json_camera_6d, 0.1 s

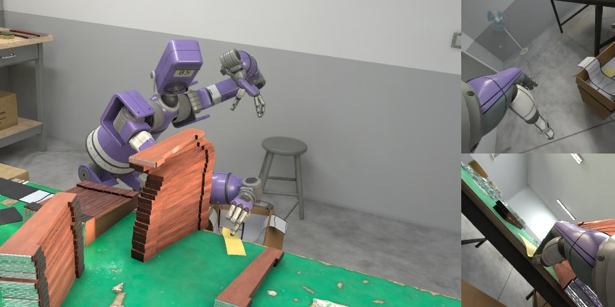R 6 247 1729, -42 83 -37, 1 -41 -91, 0, tips 15 39 126, 17 50 125, 6 44 68, -10 40 60. L 65 -174 2277, -15 91 38, -94 -25 24, 96, tips 15 12 123, 21 -106 124, 4 -106 125, -13 -107 122. Camera 1584, 7 -94 -34
{"right": {"position": [0.006, 0.247, 1.729], "rotation": [0.906, 0.388, -0.169, 0.006, -0.410, -0.912], "gripper": 0.000, "thumb": [0.015, 0.039, 0.126], "index": [0.017, 0.050, 0.125], "middle": [0.006, 0.044, 0.068], "ring": [-0.010, 0.040, 0.060]}, "left": {"position": [0.065, -0.174, 2.277], "rotation": [-0.311, 0.320, -0.895, -0.939, -0.248, 0.238], "gripper": 0.096, "thumb": [0.015, 0.012, 0.123], "index": [0.021, -0.106, 0.124], "middle": [0.004, -0.106, 0.125], "ring": [-0.013, -0.107, 0.122]}}

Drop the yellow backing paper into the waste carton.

{"right": {"position": [0.007, 0.245, 1.732], "rotation": [0.906, 0.388, -0.169, 0.005, -0.410, -0.912], "gripper": 0.000, "thumb": [0.019, 0.078, 0.105], "index": [0.024, 0.017, 0.105], "middle": [0.006, 0.044, 0.065], "ring": [-0.010, 0.040, 0.058]}, "left": {"position": [0.065, -0.174, 2.276], "rotation": [-0.311, 0.320, -0.895, -0.939, -0.248, 0.238], "gripper": 0.096, "thumb": [0.015, 0.012, 0.123], "index": [0.021, -0.106, 0.124], "middle": [0.004, -0.106, 0.125], "ring": [-0.013, -0.107, 0.122]}}
